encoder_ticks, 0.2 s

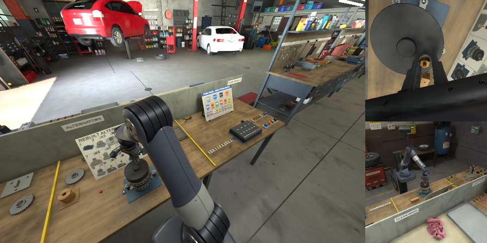R joints -18 40 84 0 56 72, 510 141 198, -1 -1 -100, 81 59 -1, 22. Torso joints 584. Base. Camera 15 110 821, 67 -39 -63, -50 -87 0
1848,2506,3005,2045,2686,2862,22,584,0,0,2048

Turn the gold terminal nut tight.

1837,2490,3033,2046,2670,2873,21,584,0,0,2048
